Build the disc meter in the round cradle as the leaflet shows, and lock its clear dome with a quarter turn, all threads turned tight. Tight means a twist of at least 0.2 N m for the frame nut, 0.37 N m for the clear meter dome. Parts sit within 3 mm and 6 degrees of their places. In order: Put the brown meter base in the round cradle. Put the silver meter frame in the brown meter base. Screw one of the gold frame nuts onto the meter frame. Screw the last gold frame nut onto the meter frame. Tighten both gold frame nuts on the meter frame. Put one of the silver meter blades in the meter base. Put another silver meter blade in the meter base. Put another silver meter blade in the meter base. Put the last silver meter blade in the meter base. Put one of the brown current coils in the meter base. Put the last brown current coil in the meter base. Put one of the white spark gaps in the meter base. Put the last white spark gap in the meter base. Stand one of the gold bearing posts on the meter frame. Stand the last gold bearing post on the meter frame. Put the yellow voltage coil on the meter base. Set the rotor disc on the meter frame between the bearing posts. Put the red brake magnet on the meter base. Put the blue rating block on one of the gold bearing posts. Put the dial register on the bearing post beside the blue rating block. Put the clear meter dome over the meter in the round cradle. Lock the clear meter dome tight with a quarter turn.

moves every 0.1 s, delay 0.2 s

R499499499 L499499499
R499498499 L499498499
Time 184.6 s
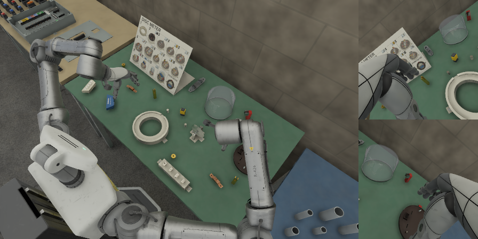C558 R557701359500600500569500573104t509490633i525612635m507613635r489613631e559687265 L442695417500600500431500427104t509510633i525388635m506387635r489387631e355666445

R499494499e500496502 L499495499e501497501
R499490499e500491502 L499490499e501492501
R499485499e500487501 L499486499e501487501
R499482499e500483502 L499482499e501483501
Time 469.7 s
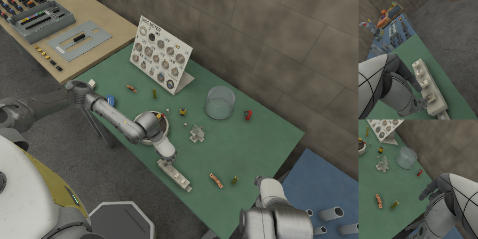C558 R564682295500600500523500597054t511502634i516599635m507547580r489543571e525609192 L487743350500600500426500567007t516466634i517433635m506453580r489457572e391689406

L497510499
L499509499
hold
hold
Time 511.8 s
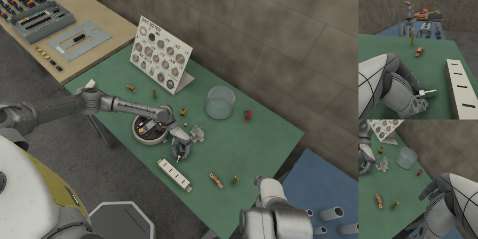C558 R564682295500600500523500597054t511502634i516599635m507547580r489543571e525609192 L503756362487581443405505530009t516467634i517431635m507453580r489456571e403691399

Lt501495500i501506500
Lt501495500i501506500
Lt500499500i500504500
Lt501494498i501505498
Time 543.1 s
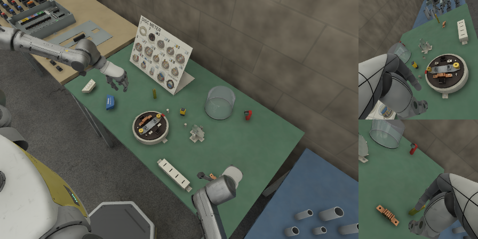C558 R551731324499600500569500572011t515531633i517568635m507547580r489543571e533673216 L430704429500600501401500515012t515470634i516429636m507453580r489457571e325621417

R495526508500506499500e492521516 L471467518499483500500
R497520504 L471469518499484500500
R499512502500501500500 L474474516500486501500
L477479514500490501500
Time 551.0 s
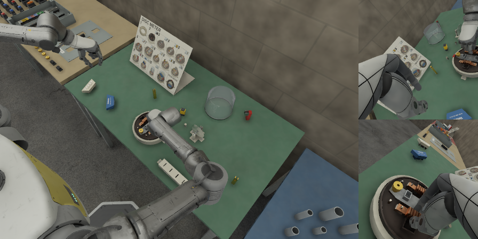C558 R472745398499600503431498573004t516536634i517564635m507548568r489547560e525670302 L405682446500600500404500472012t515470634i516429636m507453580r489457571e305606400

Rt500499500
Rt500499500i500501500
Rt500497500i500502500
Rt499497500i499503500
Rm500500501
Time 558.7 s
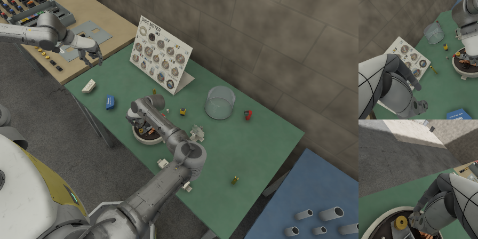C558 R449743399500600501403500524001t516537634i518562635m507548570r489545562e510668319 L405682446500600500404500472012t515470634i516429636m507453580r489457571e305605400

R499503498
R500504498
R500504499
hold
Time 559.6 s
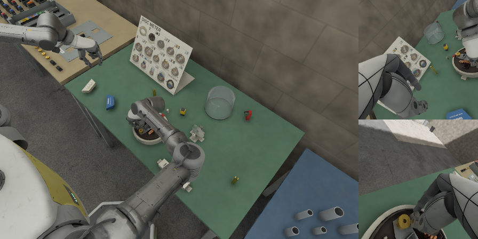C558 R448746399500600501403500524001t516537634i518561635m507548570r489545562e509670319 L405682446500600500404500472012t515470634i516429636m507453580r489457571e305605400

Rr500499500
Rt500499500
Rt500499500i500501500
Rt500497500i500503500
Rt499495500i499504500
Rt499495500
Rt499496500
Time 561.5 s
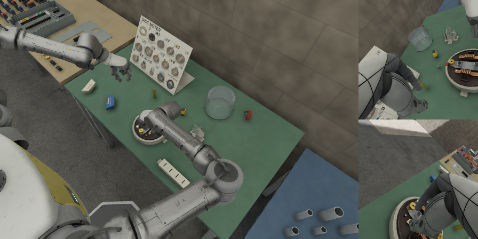C558 R469725381500600502412499547009t516532634i517569636m507545577r489544571e533656299 L437705441500600499401500489011t515468634i517431635m507452580r489457572e328623419

R537481465499515500500 L543530492501508500500
R537481465499515500500e517483451 L543530492501508499500e547525509
R537480466500516500500e514481450 L543530492501508499500
R537481465500516500500 L542530492501508499500
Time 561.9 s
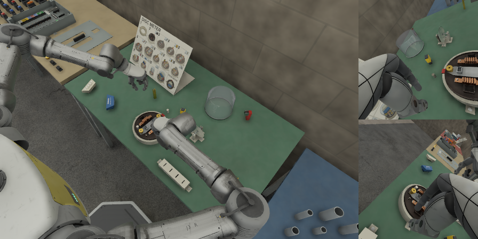C558 R485716366500600501425500566009t516532634i517569636m507546579r489544571e543651277 L455719438499600499400499501011t515468634i517431635m507452580r489457572e346636425

R537481465499515500500 L541531492501508499500
R537480465499515501500 L540531493501507499500
R537480466499516501500 L537530494501507500500
R536481466499516500500 L530527495501506500500
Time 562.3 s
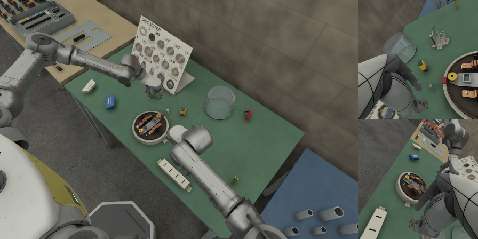C558 R501708352500600501443499582009t516532634i517569636m507546580r489544571e548643254 L474733435500600499401500514011t515468634i517431635m507452580r489457572e366646427

R536481466499515499500 L522524496501504499500
R536480466500515500500 L513520497
R535480466500516500500 L507515498
R536480466499516500500 L502508499
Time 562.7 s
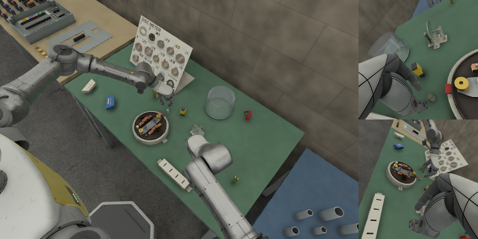C558 R518700337500600501464500593009t516532634i517569636m507546580r489544571e547634232 L486745433500600500402500521011t515468634i517431635m507452580r489457572e383656424

R536480467499516500500
R536480467500516500500 L499499500500500500500
R536480467500515500500 L499499500
R536480466499515500500
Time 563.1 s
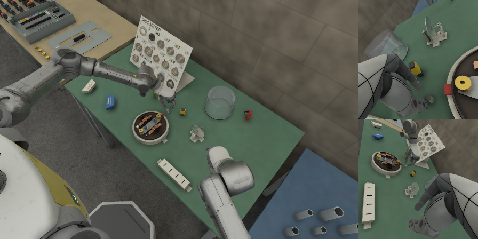C558 R534691323500600501488499599009t516532634i517569636m507546580r489544571e541622213 L487748433500600500402500521011t515468634i517431635m507452580r489457572e386659422

R536481466499516500500
R535483467499515499500
R533486469499513499500
R529490473500509500500
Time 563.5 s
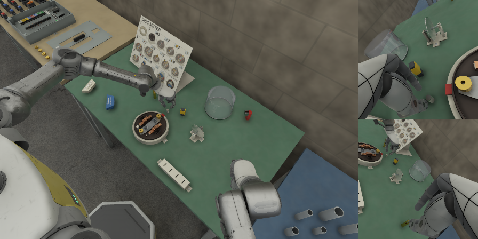C558 R550683308499600500511500599009t516532634i517569636m507546580r489544571e532612200 L487748433500600500402500521011t515468634i517431635m507452580r489457572e386659422

R524494478500505500500
R517500484
R510505490499501499500
R504504495
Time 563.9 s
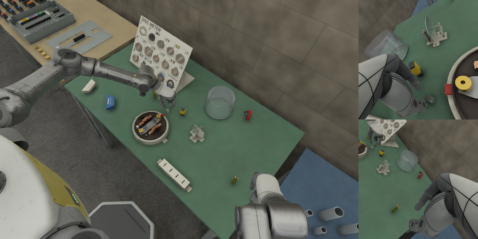C558 R562680297499600501523500597009t516532634i517569636m507546580r489544571e525606194 L487748433500600500402500521011t515468634i517431635m507452580r489457572e386659422

hold
hold
hold
R498499500
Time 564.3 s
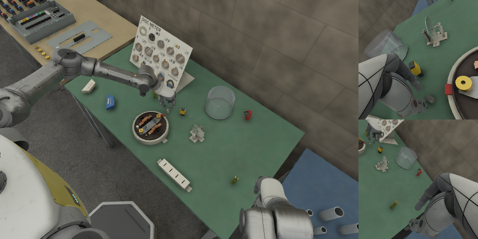C558 R565682295500600500523500597009t516532634i517569636m507546580r489544571e525606193 L487748433500600500402500521011t515468634i517431635m507452580r489457572e386659422

hold
R497499501 L498499500
L497499500
hold
L498499500
R498499500
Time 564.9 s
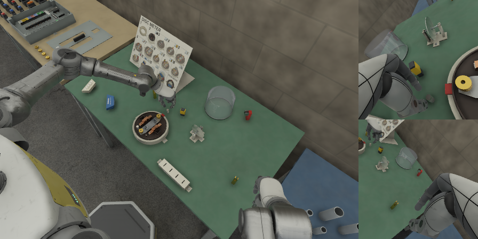C558 R564682296500600500523500597009t516532634i517569636m507546580r489544571e525606193 L487748433500600500402500521011t515468634i517431635m507452580r489457572e386659422

L499500499
L498505497
L498511495
L498513496e507506497
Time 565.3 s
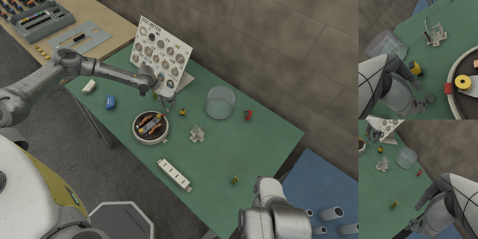C558 R564682296500600500523500597009t516532634i517569636m507546580r489544571e525606193 L487748433500600500402500521011t515468634i517431635m507452580r489457572e386659422

L498512497t500497500e507505497
L498507499t501494500i500503501e504506497
Lt501494500
L498500500t501495500i500504500
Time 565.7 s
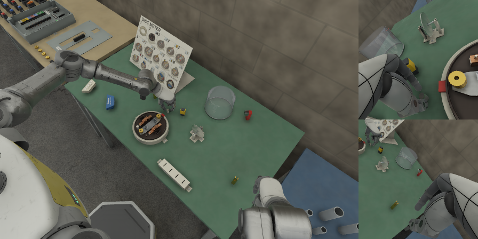C558 R564682296500600500523500597009t516532634i517569636m507546580r489544571e525607193 L487754431500600500402500521009t516467635i517431635m507452580r489457572e387661421

L499500500t501495500i501506500
Lt501495500i501506500
L498500499t500498499i500503499
Lt501494497i501506497m500501498r500500498
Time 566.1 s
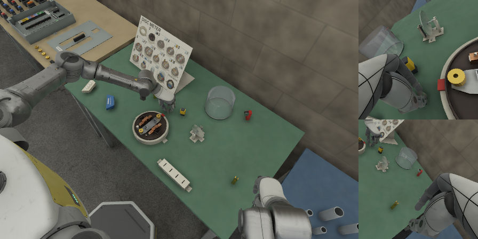C558 R564682296500600500523500597009t516532634i517569636m507546580r489544571e525606193 L487754432500600500402500521002t517461635i517435636m507452580r489457572e387662421

L498498499t501493497i501507497m500500496r500500497
L499492500t501491498i501508498r500500497
L499487500t501492498m500500497r500500497
L498489499t501492498m500500497r500500497
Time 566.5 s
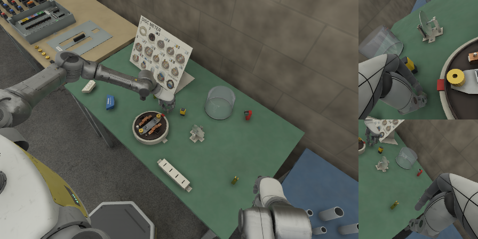C558 R564682296500600500523500597009t516532634i517569636m507546580r489544571e525606193 L487754431500600500402500521000t517461634i517436635m507453577r489457569e387662421

L498495499t501493498m500500497r500500497
hold
Lm500500497r500499497
L499498499
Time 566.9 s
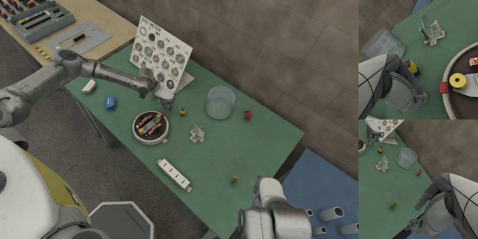C558 R564682296500600500523500597009t516532634i517569636m507546580r489544571e525606193 L487751432500600500402500521000t517460634i517436636m507452574r489456566e386660422

L498490498500502500500m500500497r500499498
L497482497500505500500
L496478495500508499500r500499499
L494478493500510500500
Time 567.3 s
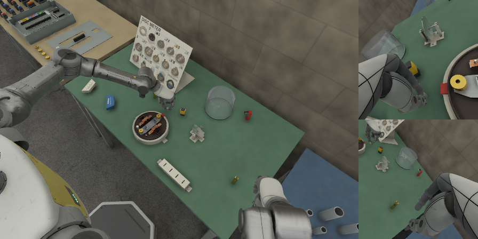C558 R564682296500600500523500597009t516532634i517569636m507546580r489544571e525606193 L487748431500600500403500523000t517460634i517436636m507452571r489455563e386660422

L492480490500512500500
L491482486499512500500
L489485484499513500500
L488487482500513501500e498493502
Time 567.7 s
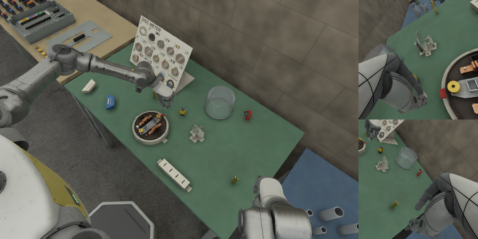C558 R564682296500600500523500597009t516532634i517569636m507546580r489544571e525606193 L484740428500600500408500538000t517460634i517436636m507452570r489454562e383655424

L486490479500514501500e497494502
L485492477499515500500e496498501
L484495474499516500500e497499501
L483497473499517501500e498500500
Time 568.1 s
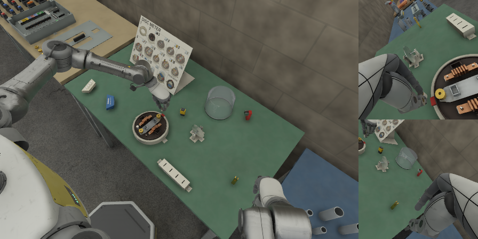C558 R564682296500600500523500597009t516532634i517569636m507546580r489544571e525607193 L479735419500600500417500556000t517460634i517436636m507452570r489454562e380652425

L482499472500517501500
L483500472500518500500
L482502471499518501500
L482502471499517501500
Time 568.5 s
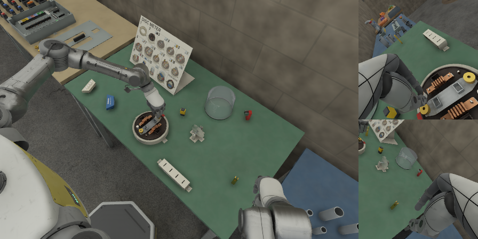C558 R564682296500600500523500597009t516532634i517569636m507546580r489544571e525606193 L473734408500600501434500575000t517460634i517436636m507452570r489454562e377651425

L482504471499517501500
L483505473499517500500e505503499
L485507476500515500500
L487508481500512501500
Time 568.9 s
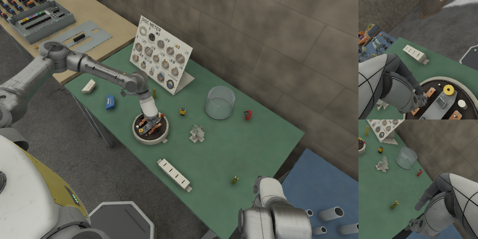C558 R564682296500600500523500597009t516532634i517569636m507546580r489544571e525607193 L465736396500600500455500589000t517460634i517436636m507452570r489454562e376653425

L491510486500507501500
L494511492500503500500
L496507496
hold
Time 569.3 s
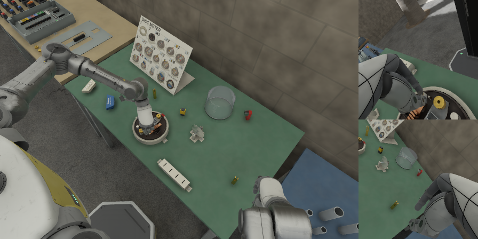C558 R564682296500600500523500597009t516532634i517569636m507546580r489544571e525607193 L461740388499600500469499595000t517460634i517436636m507452570r489454562e377655425

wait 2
L499500500
L498501500499500501500
L498503500499500502500
L499504500
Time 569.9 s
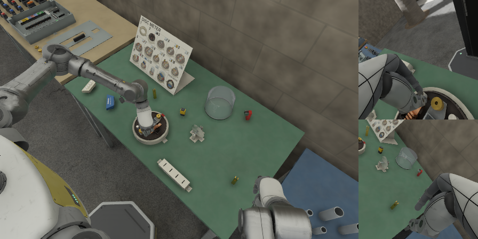C558 R564682296500600500523500597009t516532634i517569636m507546580r489544571e525607193 L461741388499600500470500595000t517460634i517436636m507452570r489454562e377656424

L499504500
L498504500
L498504500
L498504500
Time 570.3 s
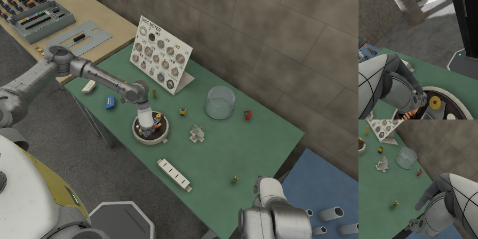C558 R564682296500600500523500597009t516532634i517569636m507546580r489544571e525607193 L461743388497600499470500595000t517460634i517436636m507452570r489454562e378657424

L499504500
L499504500
hold
hold
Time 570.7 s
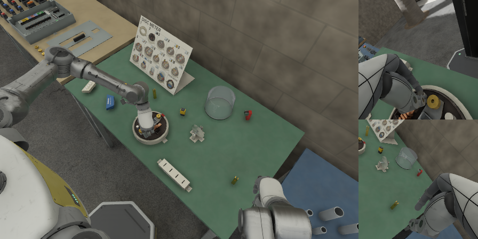C558 R564682296500600500523500597009t516532634i517569636m507546580r489544571e525607193 L461745388497600499470500595000t517460634i517436636m507452570r489454562e379659423

L498500500
hold
hold
Lt500496499i501504499
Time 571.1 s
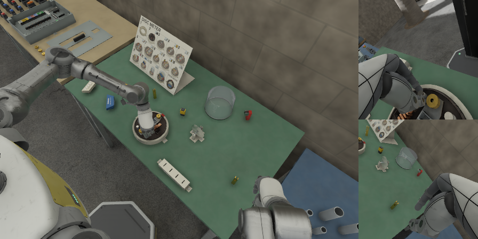C558 R564682296500600500523500597009t516532634i517569636m507546580r489544571e525607193 L461746388497600499470500595000t517460634i517436636m507452570r489454562e379659423

Lt500499500i500501500
Lt500501500i500499500
hold
Lt500501500i500499500
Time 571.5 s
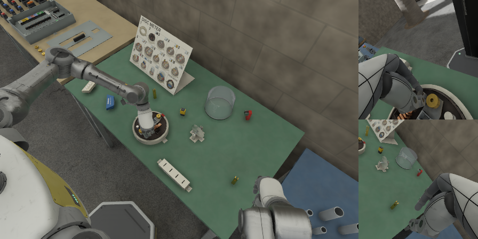C558 R564682296500600500523500597009t516532634i517569636m507546580r489544571e525607193 L461746388497600499470500595001t517461635i517435636m507452570r489454562e379659423

Lt500501500i500499500
Lt499505500i499495500m500500501
Lt499506500i499495499m500499503r500501504
Li499497500m500500505r500501506
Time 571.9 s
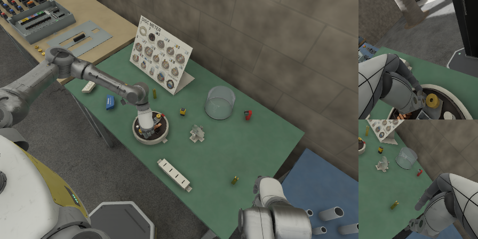C558 R564682296500600500523500597009t516532634i517569636m507546580r489544571e525607193 L461746388497600499470500595003t516462635i517434636m507452570r489454562e379659423

Lm499500505r500501506
Li500501500m499499504r500501505
Lm499500502
L499495500t500501500i500500499m500500502
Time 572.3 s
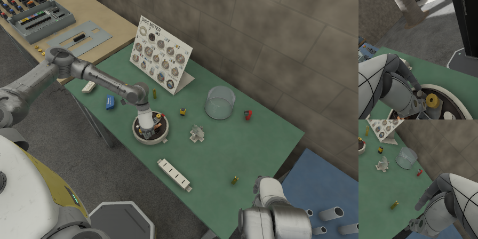C558 R564682296500600500523500597009t516532634i517569636m507546580r489544571e525607193 L461746388497600499470500595011t516468635i516429636m507452575r489456568e379659423

L499487500m500500502r500500501
L499482505500499500500m500500502
L499484514500496500500m500500502
L501488524500488500500
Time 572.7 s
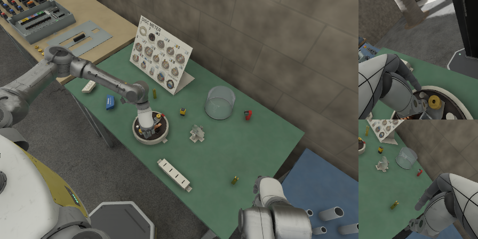C558 R564682296500600500523500597009t516532634i517569636m507546580r489544571e525607193 L461742388497600499470500595012t515469635i516430635m507452578r489456571e378658424

L502489535500477499500m500501501e483488504
L501490542500469499500m500501501
L501490544501466499500
L501491544501465499500
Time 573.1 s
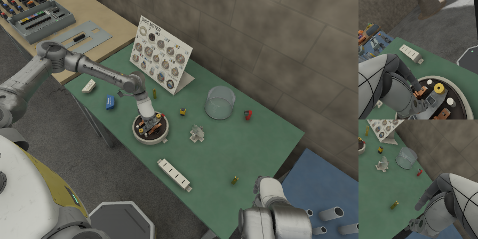C558 R564682296500600500523500597009t516532634i517569636m507546580r489544571e525607193 L462737400498600499447500585012t515469635i516430635m507453580r489456571e373653425

L502491543501465499500
L502492543501465499500e488488502
L503492544501465499500
L503493544501465499500
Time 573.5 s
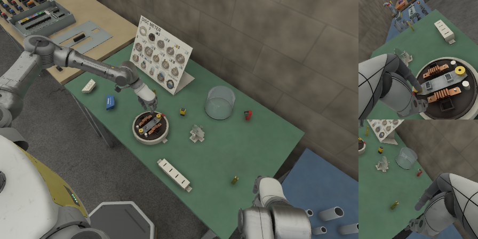C558 R564682296500600500523500597009t516532634i517569636m507546580r489544571e525606193 L463733419498600499412499548011t515469635i516430635m507453580r489456571e363648426

L503493544501465499500
L502495543501465499500
L502497543502466499500
L502499539502470499500
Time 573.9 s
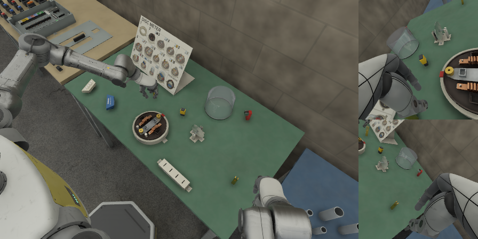C558 R564682296500600500523500597009t516532634i517569636m507546580r489544571e525607193 L465731438499600498400499497011t515469635i516430635m507453580r489456571e359646426

L502502533502476499500
L502505525502483500500
L501508515501491500500
L500507508501496500500
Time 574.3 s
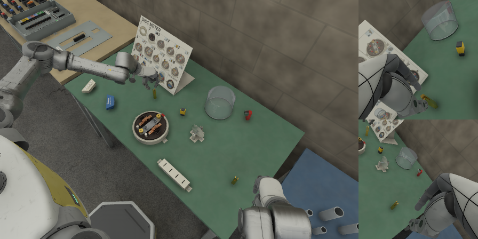C558 R564682296500600500523500597009t516532634i517569636m507546580r489544571e525607193 L466731454500600499409500458011t515469635i516430635m507453580r489456571e359654425

L499504503
hold
hold
hold
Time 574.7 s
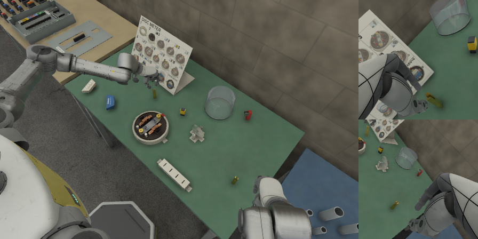C558 R564682296500600500523500597009t516532634i517569636m507546580r489544571e525607193 L466734458500600500412500453011t515469635i516430635m507453580r489456571e361657424

L500506497
L501513496
L501518496
L501518497
L499515498
